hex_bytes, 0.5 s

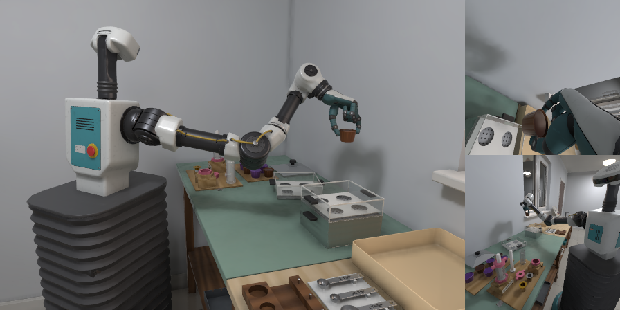R 371 205 1098, 9 90 -42, 99 -13 -5, 30, tips 15 16 124, 15 77 125, 6 45 63, -10 43 56, -22 42 51. Base. Camera 521, 0 25 97, 100 1 0

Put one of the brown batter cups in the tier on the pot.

750828A288E67BF9E0D868008008008008008008008008008008008008008008007FF7FF800
